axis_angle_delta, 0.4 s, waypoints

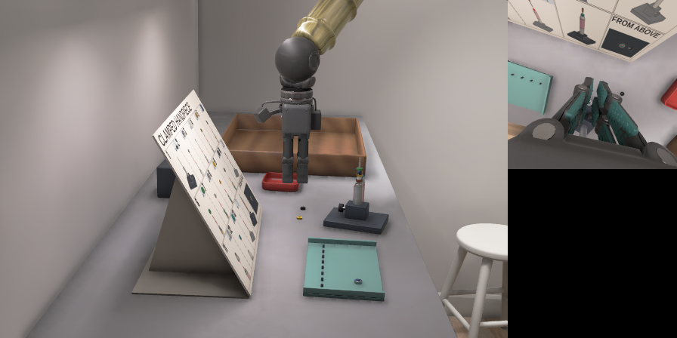R 720 -334 113, -1 0 -100, -25 -97 1, 10. Camera 1080 919 497, -21 -94 -28, -98 21 2

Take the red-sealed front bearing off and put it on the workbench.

position: 0.7 0.0 -7.7; rotation: -0.18 -0.38 0.91 1.1; gripper: 0.8
